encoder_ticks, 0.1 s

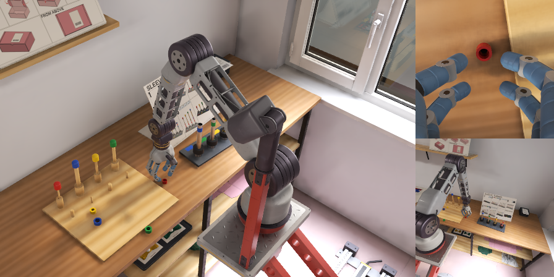R joints 5 52 114 0 14 -83, 738 -40 37, 0 0 -100, 22 98 0, 34, tips 18 -25 147, 18 25 146, -18 25 146, -18 -25 146. Torso joints 474. Base. Camera -217 962 1425, 45 -61 -65, -77 -64 6
2101,2641,3340,2053,2212,1108,34,18,-25,147,18,25,146,-18,25,146,-18,-25,146,474,0,0,2048

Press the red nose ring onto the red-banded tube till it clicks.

2102,2668,3331,2053,2195,1101,32,18,-24,147,18,24,146,-18,25,147,-18,-24,146,474,0,0,2048
